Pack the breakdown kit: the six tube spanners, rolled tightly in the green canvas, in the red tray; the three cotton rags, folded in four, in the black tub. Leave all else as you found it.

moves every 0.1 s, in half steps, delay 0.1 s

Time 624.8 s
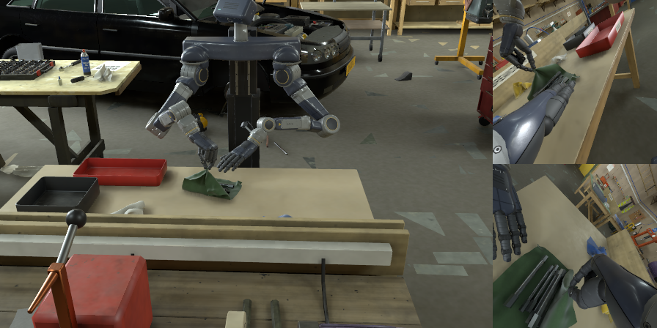C525 R461709673494598482594500467000t515540623i516554624m507545563r489543556l478542551e404693746 L487736722481598496575517564029t555396575i527356596m504347602r482355598l461377585e592702761

L488468457498524493500
L487468461498526493500
L483468465498528493500
L480468465498530493500
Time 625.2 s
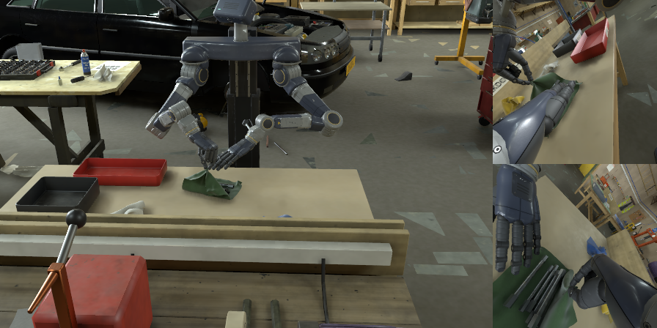C525 R461709673494598482594500467000t515540623i516554624m507545563r489543556l478542551e404693746 L485729713486599499587513547029t555396575i527356596m504347602r482355598l461377585e591690742

L478470468497530492500
L479472473495530493500
L481474477497528494500
L487480482498520496500
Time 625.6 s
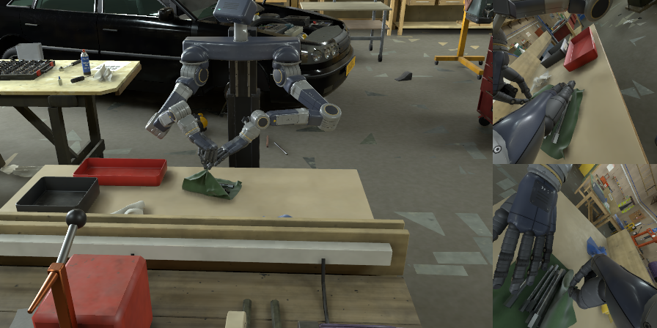C525 R461709673494598482594500467000t515540623i516554624m507545563r489543556l478542551e404693746 L480723706492600499596508526029t555396575i527356596m504347602r482355598l461377585e585678729

L491486489498512496500
L496492496499506499500
hold
hold
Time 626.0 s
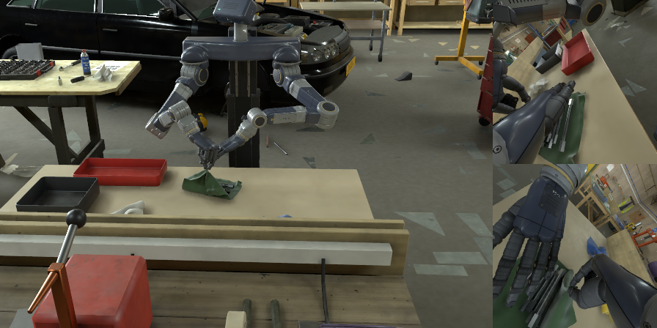C525 R461709673494598482594500467000t515540623i516554624m507545563r489543556l478542551e404693746 L479721704493600499598507520029t555396575i527356596m504347602r482355598l461377585e583676727

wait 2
Lt503502500i500502502
Lt519519511i499510511m501506506r500507507l500502502
Lt522547530i499518517m501518515r502550523l502522516
Lt500575544i498531523m502535521r506592503l511563514
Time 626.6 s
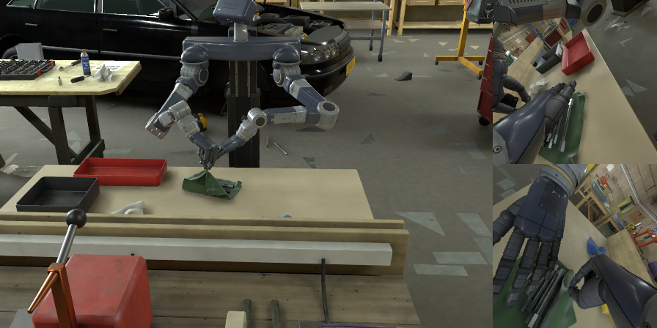C525 R461709673494598482594500467000t515540623i516554624m507545563r489543556l478542551e404693746 L479721704493600499598507520034t567406581i526362603m505350606r483361603l461379587e583676727

Lt456589539m501536516r507590463l517578484
Lt442571520i499517509m501524508r505550451l513556459
Lt459541504i499508504m500513502r502513469l510519462
Lt484518497l504501483
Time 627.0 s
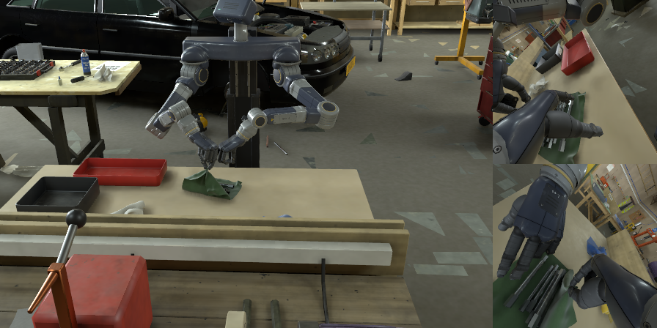C525 R461709673494598482594500467000t515540623i516554624m507545563r489543556l478542551e404693746 L479721704493600499598507520096t528502626i524391623m506389625r490460575l477461569e583676727

Lt492506498m500503500r500500494
L501500501500504500500t494490500i500508501m500509500r500499495l501500498
L499500499500508500500t495484501i500512501m500512500l500500499
L496500499500510500500t498486501m500512500
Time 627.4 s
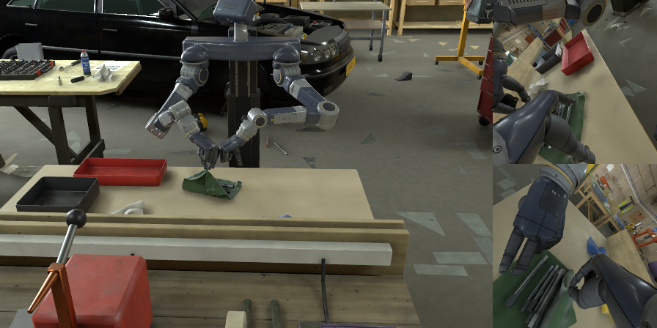C525 R461709673494598482594500467000t515540623i516554624m507545563r489543556l478542551e404693746 L479722704493600499598507518090t516505624i523401626m506398625r490460567l479461560e583676727

L494502497500514500500t500488500i500505498m500512500
L493502496500518500500t500488500i500507499m500512500e488492489
L494502495499518499500t500487500i500510500m500512500
L494502495499518499500t500489500i500512500m500512500
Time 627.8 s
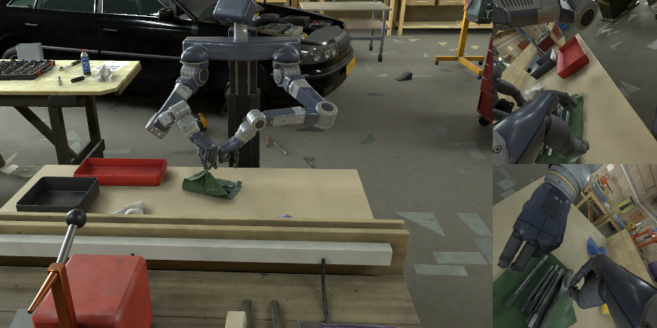C525 R461709673494598482594500467000t515540623i516554624m507545563r489543556l478542551e404693746 L477722703494600500600506507060t515488624i523412625m506414625r490459566l479461560e580675725

L493502496500518500500t500491500i500511500m500512500
L493502496500516500500t500493500i500511500m500511500
L493502496500516500500t500498500i500505500m500505500
L494502495500518500500t500498500i500506500m500503500
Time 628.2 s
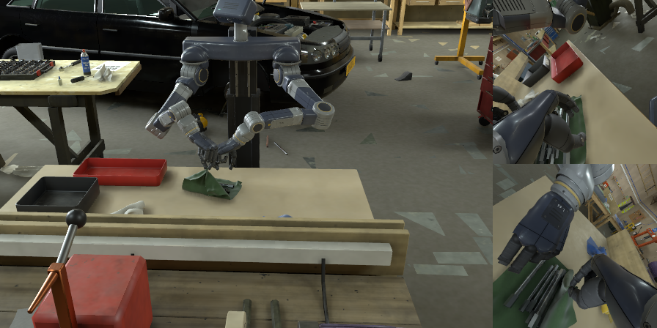C525 R461709673494598482594500467000t515540623i516554624m507545563r489543556l478542551e404693746 L476723702494600500600506494034t515477625i523426626m506429625r490459566l479461560e577676723

L494502495500518500500t500497499i500503499m500502499r500500499
L496502496500518500500t501489497i500506498m500506498r500500497l500500498
L494502497500518500500t500497500i500502500m500502500r500500499l501500500
L494502495499518499500t501494499i500503500m500503500r500500499l501500499
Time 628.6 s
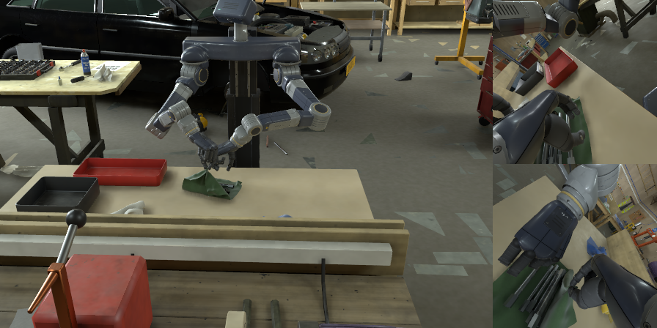C525 R461709673494598482594500467000t515540623i516554624m507545563r489543556l478542551e404693746 L474724700494600501598506480023t515471623i523432624m506433624r490459565l478461559e573676722

L493502496499518499500t499505501i500498501m500497501r500500502l500500501
L494504497500516500500l500500501e480494489
L496504499500516500500
L497508497500512500500
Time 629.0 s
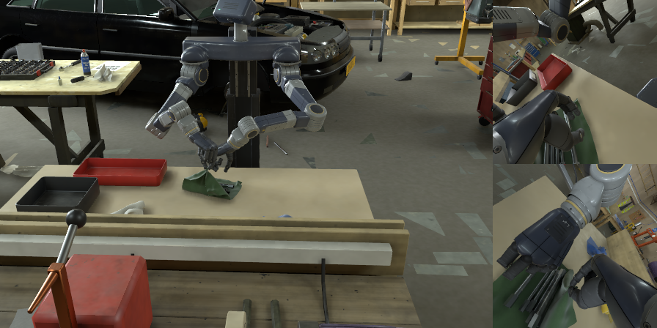C525 R461709673494598482594500467000t515540623i516554624m507545563r489543556l478542551e404693746 L473725699495600502594505467028t515474624i523431625m506431625r490460566l479461559e568675720

L496512496500506500500
L497514497
L497516500
L500516500
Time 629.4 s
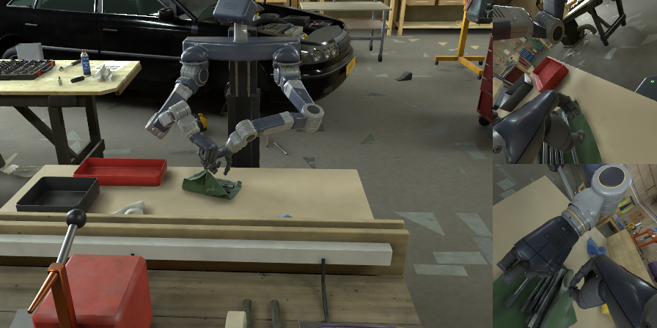C525 R461709673494598482594500467000t515540623i516554624m507545563r489543556l478542551e404693746 L472727698495600502593505463029t515475624i523431625m506431625r490460566l479461560e566677719

L500514500
L500512500
L499508501
L499504501
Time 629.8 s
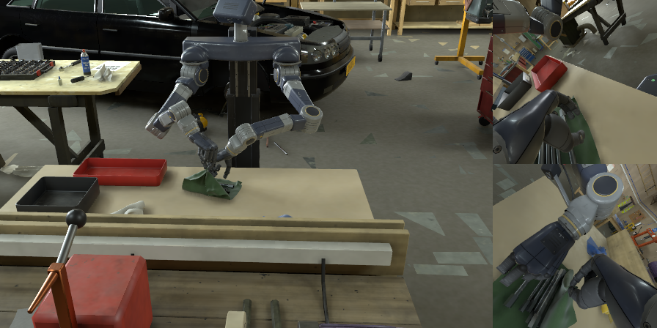C525 R461709673494598482594500467000t515540623i516554624m507545563r489543556l478542551e404693746 L472731698495600502593505463029t515475624i523431625m506431625r490460566l479461560e565678720

hold
hold
hold
L503502503
L503506503500498500500
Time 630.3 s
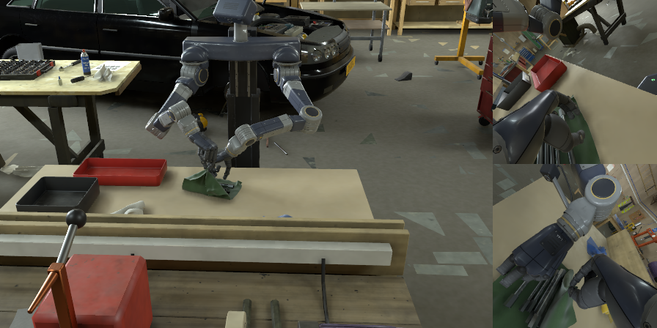C525 R461709673494598482594500467000t515540623i516554624m507545563r489543556l478542551e404693746 L472731698495600502593505463029t515475624i523431625m506431625r490460566l479461560e565678720

L501510501
L501508501
L501504501
hold
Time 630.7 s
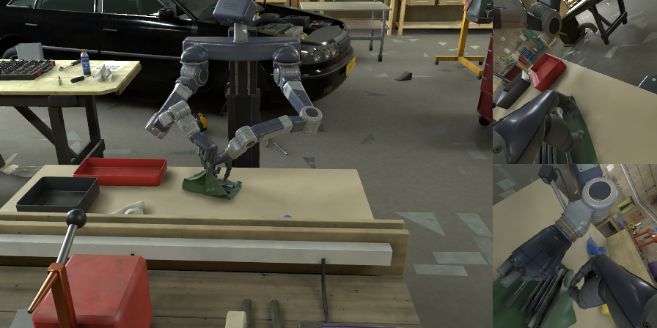C525 R461709673494598482594500467000t515540623i516554624m507545563r489543556l478542551e404693746 L472733698495600502593505464029t515475624i523431625m506431625r490460566l479461560e565679720

hold
L500500503
L500502503
L500504503
L500504503
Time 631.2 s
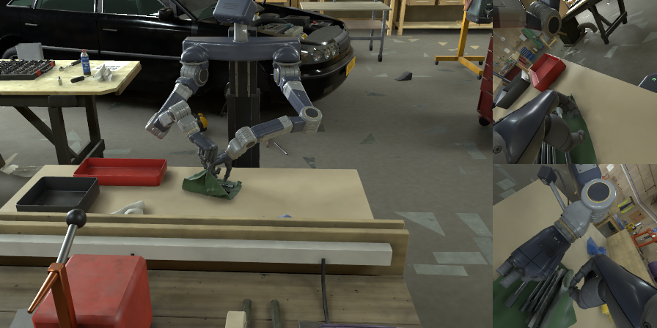C525 R461709673494598482594500467000t515540623i516554624m507545563r489543556l478542551e404693746 L472734698495600502593505464029t515475624i523431625m506431625r490460566l479461560e565680721

L501504501
L501504501
L500504503
Lt500501501
hold
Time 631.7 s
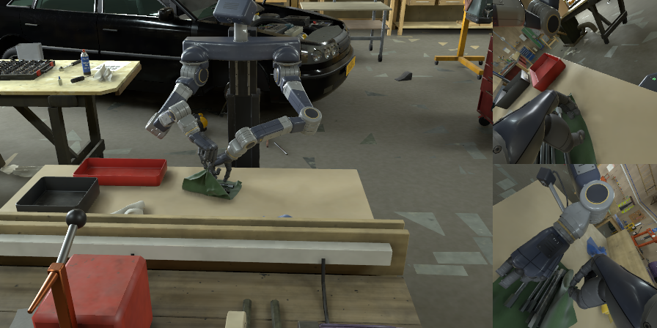C525 R461709673494598482594500467000t515540623i516554624m507545563r489543556l478542551e404693746 L471734698495600502593505464029t515475624i523431625m506431625r490460566l479461560e564680721

L501504501
hold
Lt501501500
hold
Lt500496500i500504500m500504500
Li500505500
Lt500496500i500505500m500505500
Lt500495500i500505500m500505500
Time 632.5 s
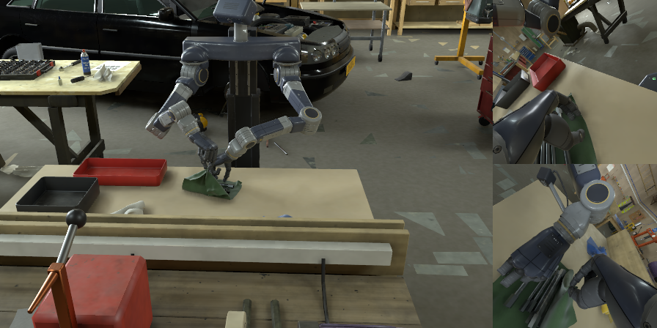C525 R461709673494598482594500467000t515540623i516554624m507545563r489543556l478542551e404693746 L472734697495600502593505464022t515472624i523435625m506435625r490460566l479461560e564680721

Li500505500m500505500
Lt500496500i500505500m500505500
Lt500495500i500505500m500505500
Lt500495500i500505500m500505500
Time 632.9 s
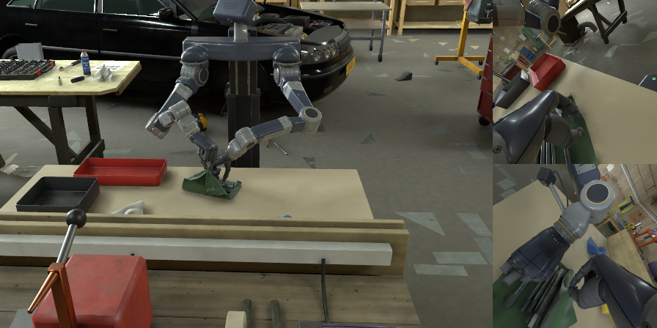C525 R461709673494598482594500467000t515540623i516554624m507545563r489543556l478542551e404693746 L472734697495600502593505464012t515468625i524441626m506441625r490460566l479461560e564680721

Lt500495500i500505500m500505500
Lt500495500i500506500m500505500
Lt501494500i500506500m500505500
Lt501494500i500506499m500505500
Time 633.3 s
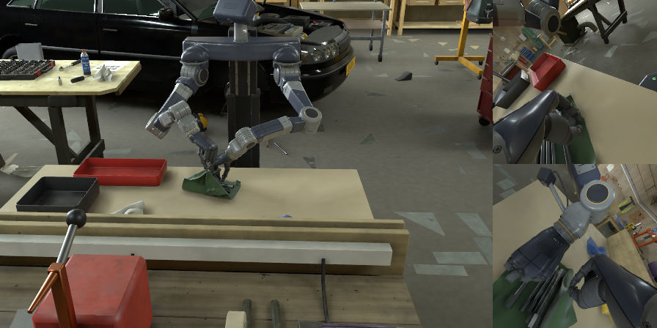C525 R461709673494598482594500467000t515540623i516554624m507545563r489543556l478542551e404693746 L472734697495600502593505464000t514463625i524447626m506448625r490460566l479461560e565680721

Lt501494500i500506499m500505500
Lt500493500m500505500
Lt500493499
Lt501491497i499503499m500503498
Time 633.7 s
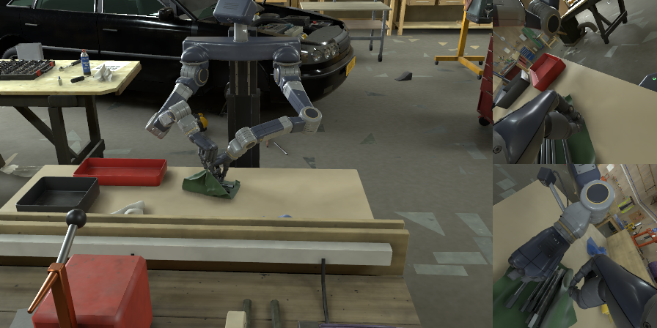C525 R461709673494598482594500467000t515540623i516554624m507545563r489543556l478542551e404693746 L472734697495600502593505464000t514460626i524452625m506452627r490460566l479461560e565680721

Lt502479493i497508497m499509495r500500497l500500498
Lt504469488i495512495m498513492
Lt504467485i495514493m498515491r500500497l501500497
Lr500500497l501499497
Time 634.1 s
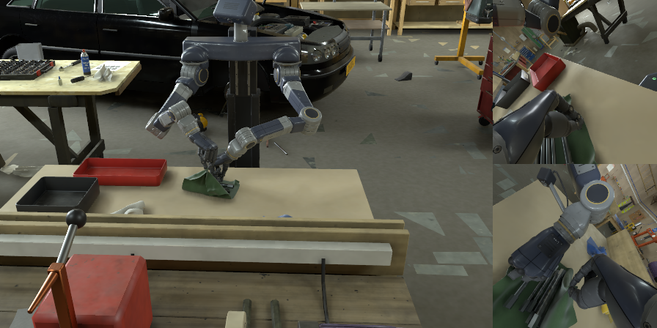C525 R461709673494598482594500467000t515540623i516554624m507545563r489543556l478542551e404693746 L472734697495600502593505464000t515457625i523453625m507452626r490460563l479461557e565680721

Lr500500497
Li496515493r500500497l500500498
Lr500500497l500500498
Ll500500498
L502504504r500499497l500499498
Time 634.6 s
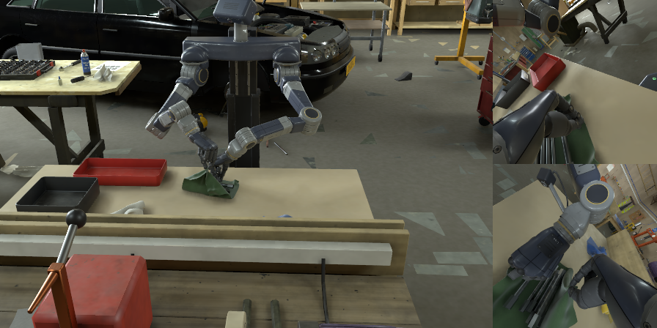C525 R461709673494598482594500467000t515540623i516554624m507545563r489543556l478542551e404693746 L472734697495600502593505464000t515455625i525453625m506453626r490460559l479460554e565680721

Ll500499498
hold
Lr499499499l500499499
Ll500499499
Lr499499499
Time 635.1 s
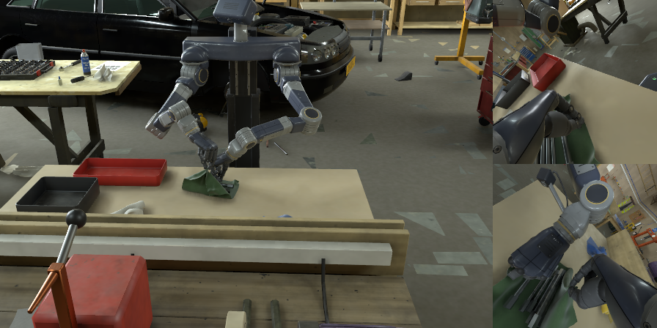C525 R461709673494598482594500467000t515540623i516554624m507545563r489543556l478542551e404693746 L472734697495600502593505464000t515455625i525453625m506453626r490458556l478458551e565680721

Lr500499499
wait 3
Lt503475488i495511495m498511493r500500501l500500501
L500500503t501492496i499498500m500498498r500500503
L499498504t500514500i500484501m500484500r500502508l500501504
L500496506500500497500t499520500i499480500m499481500r500501506l501502505
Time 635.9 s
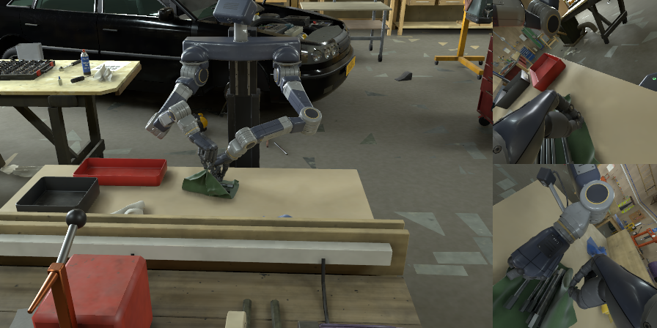C525 R461709673494598482594500467000t515540623i516554624m507545563r489543556l478542551e404693746 L471734698495600502593505464000t516456624i525447626m507448625r490458560l478459553e564680721

L500492506t499523500r500501503
L500492503499500499500m500491500r500500502l500500502
L500492503t500504500r500500502l500500502
L500492503499500499500t500499500m500498500r500500502
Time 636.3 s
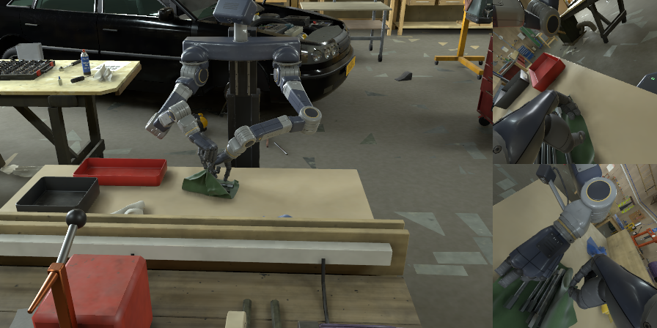C525 R461709673494598482594500467000t515540623i516554624m507545563r489543556l478542551e404693746 L471733698497600501593504464031t515478624i524431625m507431625r490459564l478460557e564679720

L501490501r500500502
L500492503r500501501l500500501
L500492503
L500494503500500497500
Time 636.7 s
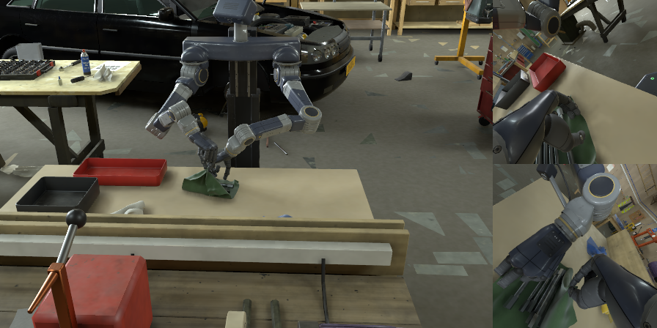C525 R461709673494598482594500467000t515540623i516554624m507545563r489543556l478542551e404693746 L471731698497600501593503464030t515476624i524431625m507431625r490460566l478460558e564678720

L500494503l501501501
hold
L501498501
hold
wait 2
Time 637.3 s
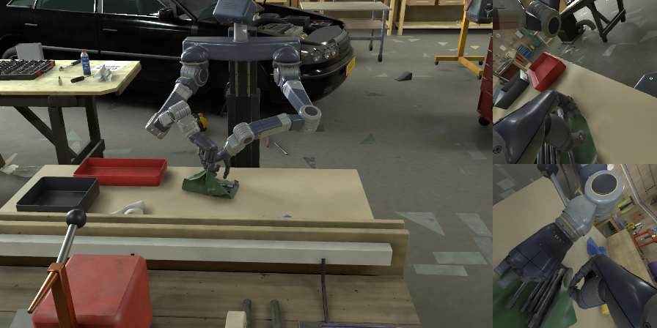C525 R461709673494598482594500467000t515540623i516554624m507545563r489543556l478542551e404693746 L471731698499600501593502464030t515476624i524431625m507431625r490460566l479461559e564677719

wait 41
L501500501
L503504500
L504506498
L504508498
L504508498
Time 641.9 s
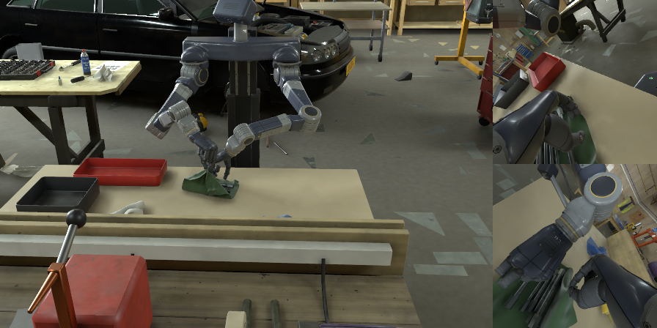C525 R461709673494598482594500467000t515540623i516554624m507545563r489543556l478542551e404693746 L472732698499600501593502464030t515476624i524431625m507431625r490460566l479461559e564678720

L504506498499502501500
L504504498
hold
L501500501
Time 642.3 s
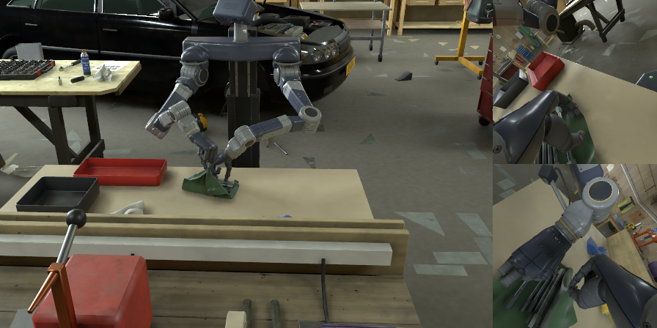C525 R461709673494598482594500467000t515540623i516554624m507545563r489543556l478542551e404693746 L472733697498600501593502463030t515476624i524431625m507431625r490460566l479461559e564679720

hold
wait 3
L501504501
L501506501
L500508503
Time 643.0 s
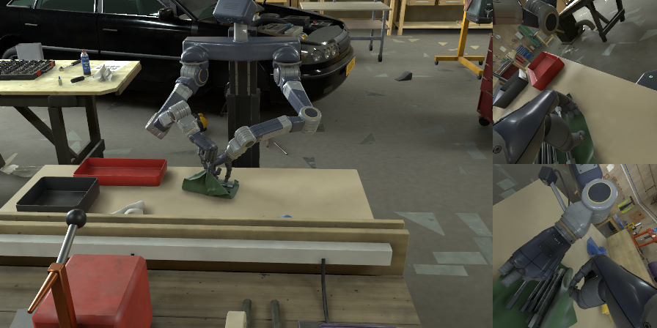C525 R461709673494598482594500467000t515540623i516554624m507545563r489543556l478542551e404693746 L472734697498600501593502463030t515476624i524431625m507431625r490460566l479461559e564679720

L500508503
hold
L501508501
hold
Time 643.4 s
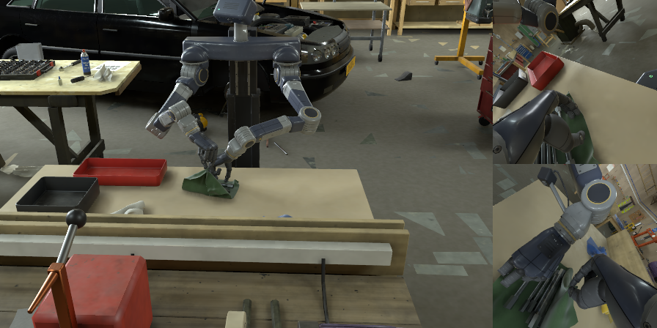C525 R461709673494598482594500467000t515540623i516554624m507545563r489543556l478542551e404693746 L472734697498600500593502463030t515476624i524431625m507431625r490460566l479461559e564679720

hold
hold
hold
Lt500499501
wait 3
Lt500493500i500505500m500505500
hold
Lt500493499i500505500m500505500
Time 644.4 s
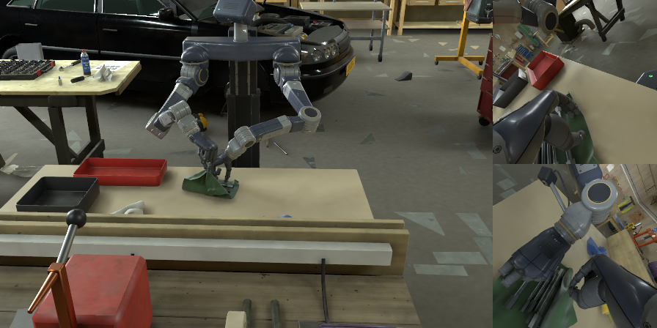C525 R461709673494598482594500467000t515540623i516554624m507545563r489543556l478542551e404693746 L472734697499600500593501463025t515474625i524433626m507433625r490460566l479461559e564679720

Lt500493499i500505500m500505500
Lt500493499i500505500m500505500
Lt500499500i500506500m500505500
Li500506500m500505500
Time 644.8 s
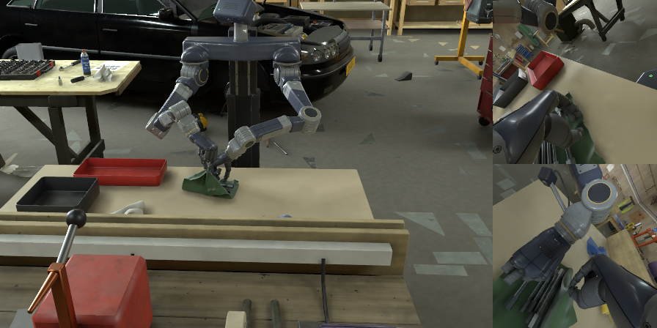C525 R461709673494598482594500467000t515540623i516554624m507545563r489543556l478542551e404693746 L472734697498600500593502463013t514468624i524439626m507439625r490460566l479461559e564679720

Li500506500m500505500
Lt501501500i500506500m500506500
Li500506500m500506500
Li500506499m500506500
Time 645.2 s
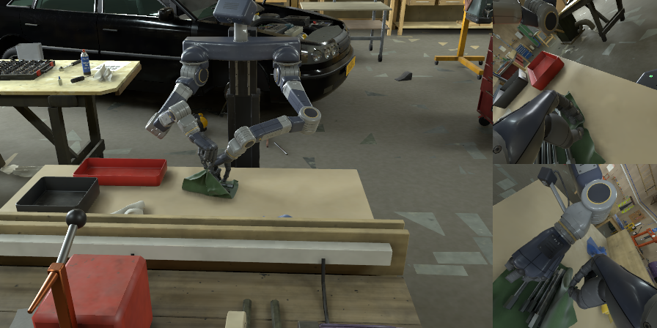C525 R461709673494598482594500467000t515540623i516554624m507545563r489543556l478542551e404693746 L472734697498600500593502463008t514469624i524447626m507446626r490460566l479461559e564679720

Li500506498m500506499
Lt501496500i499503499m499502499
Lt502485496i498506498m499505496r500499498l500500499
Lt503475491i496510495m499509494r500500497l500500497
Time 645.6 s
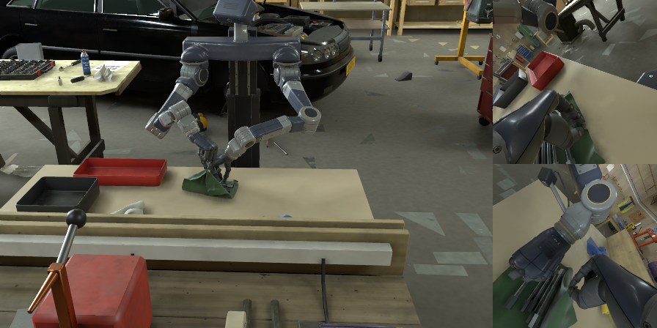C525 R461709673494598482594500467000t515540623i516554624m507545563r489543556l478542551e404693746 L472734697498600500593502463001t515468624i524452625m506451625r490460566l479461559e564679720

Lt504472489i496513494m499511494r500500497l501500497
Lr500500497
Lr500500497l501499498
Lt505474489i499515493m499511494r500500497l500500498
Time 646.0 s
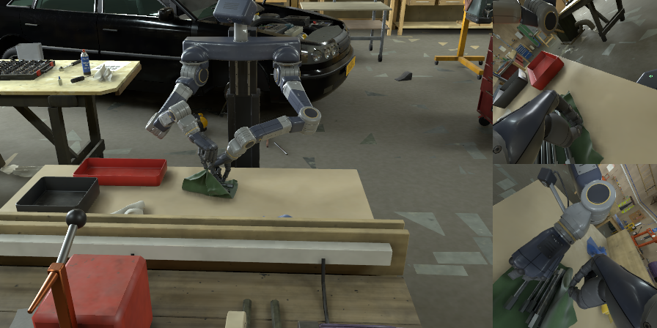C525 R461709673494598482594500467000t515540623i516554624m507545563r489543556l478542551e404693746 L472735697498600500593502463000t513465624i519452625m505453624r490460562l479461556e564680720

Lt505473489r500500497l500500498
Lr500499497l500500498
Lm499512494l500499498
Lt505473488r500499498l500499498
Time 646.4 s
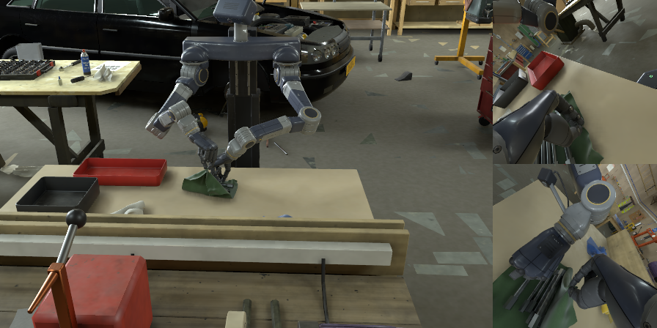C525 R461709673494598482594500467000t515540623i516554624m507545563r489543556l478542551e404693746 L472735697498600500593502463000t514464624i524454624m506453624r490459558l479460553e564680720

Li495512494m499513493
Lr499499499l500499499
L502506504r499499499l500499499
Lm499512493
Lr500499499
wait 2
Lt504472488
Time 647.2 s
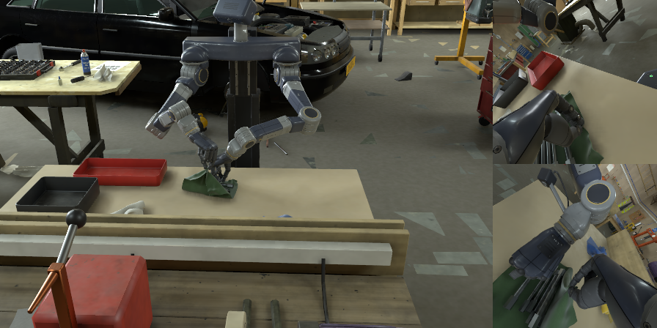C525 R461709673494598482594500467000t515540623i516554624m507545563r489543556l478542551e404693746 L472735697498600500593502463000t514464624i524455624m506454624r490457556l478459551e564680720

Lr500499500
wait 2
R499498499503500500500 L502502504500498500500
R497498494507500498500 L500498503497498500500
R497498492511500497500 L501492501496500502500
R498498490514500497500 L500488500494500503500
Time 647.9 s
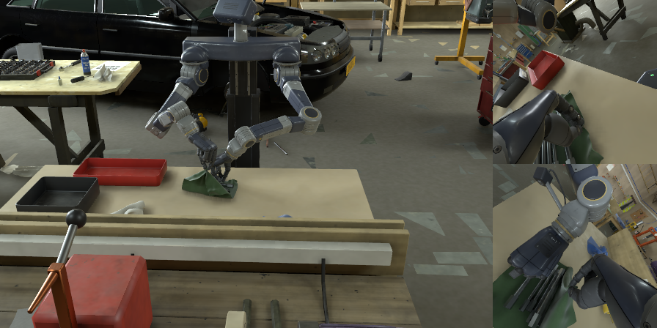C525 R461709672496599487594500467000t515540623i516554624m507545563r489543556l478542551e405691744 L472734697498600498593501464000t514464624i524455624m506454624r490457556l478459551e565680720

R497498492513500495500 L499486499492500503500m498513493
R498498493510500495500 L499484499492500503500
R497496494508500497500 L498486496490500505500
R498496496508500497500 L498486493490500505500
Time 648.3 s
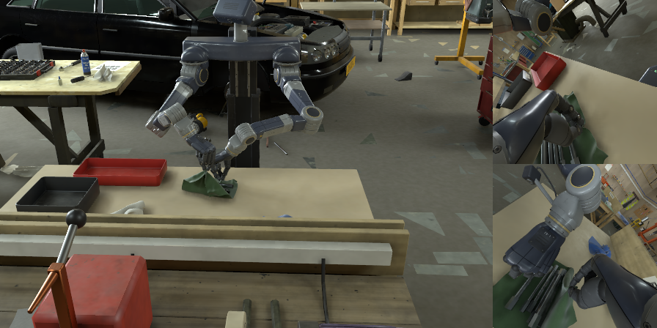C525 R460708670499600496594500467000t515540623i516554624m507545563r489543556l478542551e406688741 L472731695495600492593502464000t514464624i524455624m506454625r490457556l478459551e566679721

R498498496508500497500 L498488496492500503500
R498498493508500497500 L497488494492498503500
R498498493510500498500 L497488494490500505500
R498498496510500498500 L498490493489500503500
